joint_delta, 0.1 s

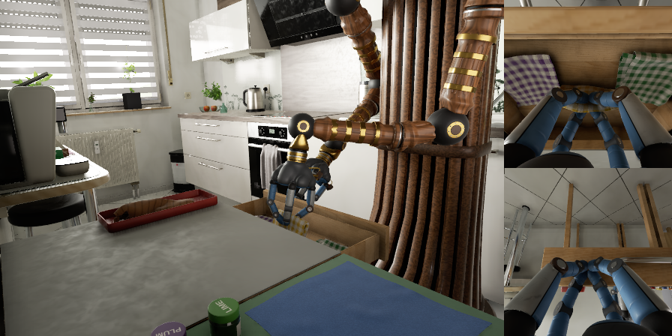R joints -7 -51 1 116 -16 -16 -24, 343 -241 705, 76 0 -64, 46 71 54, 4, tips 0 -12 178, 13 0 178, 0 11 178, -13 0 178. L joints -74 6 34 93 -13 -87 -6, 524 -96 717, 25 0 -97, -68 71 -18, 8, tips 0 15 175, 12 2 174, -2 -12 174, -12 0 174. Torso joints 434. Base. Camera 1173 630 1100, -58 -79 -22, -80 60 -5

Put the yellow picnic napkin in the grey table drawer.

R500500500500500500500496t500501499i497500499m500497498r503500499 L502502500490509495500492t500496498i491498495m501509495r509501495 B500500500
